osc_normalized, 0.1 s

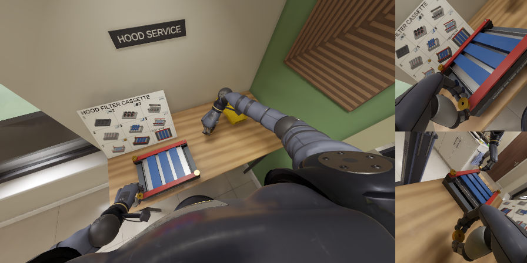R 478 -217 99, 0 0 -100, -47 89 0, 19, tips 15 28 124, 24 62 125, 6 64 125, -10 43 56, -22 42 51. L 259 203 94, 0 0 -100, -98 18 0, 20, tips 15 -29 125, 24 -63 126, 6 -64 125, -10 -42 56, -22 -42 51. Base. Head -18 58. Camera 116 -21 745, 50 -16 -85, -31 -95 0

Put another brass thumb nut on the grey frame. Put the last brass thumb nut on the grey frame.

[0.003, 0.096, 0.020, -0.001, -0.001, 0.112, 0.90, 0.000, 0.000, 0.000, 0.000, 0.000, 0.000, 0.000, 0.000, 0.000, 0.000, 0.000, 0.000, 0.000, 0.000, 0.000, 0.000, 0.000, 0.000, 0.000, 0.000, 0.000, 0.89, 0.000, 0.000, 0.000, 0.000, 0.000, 0.000, 0.000, 0.000, 0.000, 0.000, 0.000, 0.000, 0.000, 0.000, 0.000, 0.000, 0.000, 0.000, 0.000, 0.000]
